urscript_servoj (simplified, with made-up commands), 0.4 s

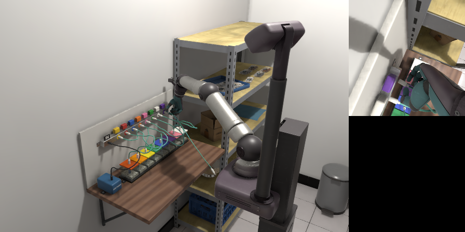R joints 26 64 -18 35 30 75 65, 705 -292 1072, 33 66 -67, -2 -71 -71, 8, tips 17 31 106, 18 64 108, 6 43 74, -10 40 66, -21 40 59. Torso joints 760. Base. Camera -328 1153 1854, 51 -76 -41, -83 -56 0
servoj([0.4559, 1.1092, -0.3140, 0.6070, 0.5262, 1.3058, 1.1290])
rq_move(234)
set_thumb([0.017, 0.031, 0.106])
set_index([0.018, 0.064, 0.108])
set_middle([0.006, 0.043, 0.074])
set_ring([-0.010, 0.040, 0.066])
set_little([-0.021, 0.040, 0.059])
set_torso([0.760])
set_base([0.000, 0.000, 0.0000])

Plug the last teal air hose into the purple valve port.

servoj([0.4529, 1.0890, -0.3124, 0.6475, 0.5260, 1.2893, 1.1106])
set_index([0.017, 0.064, 0.107])
set_middle([0.006, 0.044, 0.074])
set_base([0.000, 0.000, 0.0002])
